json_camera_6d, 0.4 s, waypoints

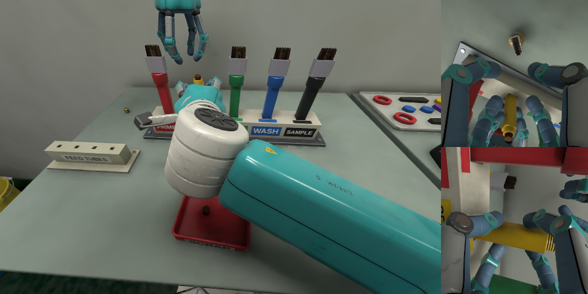R -44 -103 341, -13 -50 85, 65 -69 -30, 36, tips 0 -24 123, 21 0 124, 0 25 123, -22 0 123. L -81 -212 367, -1 69 72, 31 -69 66, 41, tips 0 27 123, 27 0 123, 0 -28 123, -27 0 123. Base. Head 12 46. Camera 269, 0 -69 -72
{"right": {"position": [-0.044, -0.103, 0.341], "rotation": [-0.744, -0.518, -0.422, 0.654, -0.693, -0.304], "gripper": 0.036, "thumb": [0.000, -0.024, 0.123], "index": [0.021, 0.000, 0.124], "middle": [0.000, 0.025, 0.123], "ring": [-0.022, 0.000, 0.123]}, "left": {"position": [-0.081, -0.212, 0.367], "rotation": [-0.952, -0.228, 0.206, 0.307, -0.685, 0.660], "gripper": 0.041, "thumb": [0.000, 0.027, 0.123], "index": [0.027, 0.000, 0.123], "middle": [0.000, -0.028, 0.123], "ring": [-0.027, 0.000, 0.123]}, "base": [0.000, 0.000, 0.000], "head": [0.218, 0.802]}

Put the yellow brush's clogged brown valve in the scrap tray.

{"right": {"position": [-0.044, -0.103, 0.341], "rotation": [-0.745, -0.518, -0.421, 0.653, -0.694, -0.304], "gripper": 0.000, "thumb": [0.000, -0.003, 0.113], "index": [-0.008, 0.000, 0.106], "middle": [0.000, -0.004, 0.108], "ring": [0.005, 0.000, 0.108]}, "left": {"position": [-0.061, -0.208, 0.302], "rotation": [-0.819, -0.419, 0.391, 0.573, -0.590, 0.569], "gripper": 0.041, "thumb": [0.000, 0.027, 0.123], "index": [0.027, 0.000, 0.123], "middle": [0.000, -0.028, 0.124], "ring": [-0.027, 0.000, 0.123]}, "base": [0.000, 0.000, -0.001], "head": [0.217, 0.802]}
